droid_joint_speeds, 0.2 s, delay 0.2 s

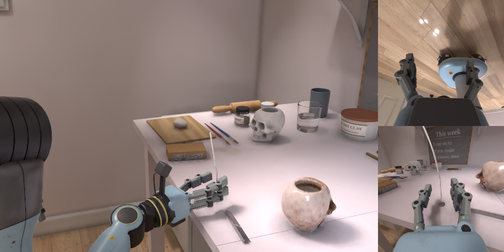R joints -6 3 123 -73 -30 -111, 510 -358 800, 87 -47 14, -47 -88 1, 45. L joints 27 0 91 0 -115 0, 475 241 564, -13 0 -99, 0 -100 0, 104. Torso joints 243. Camera -248 -659 1222, 85 41 -33, 44 -90 0

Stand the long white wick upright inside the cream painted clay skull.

[-0.13, -0.13, 0.17, -0.01, 0.05, -0.11, 0.57, 0.00, 0.00, 0.00, 0.00, 0.00, 0.00, 0.00, 0.000]
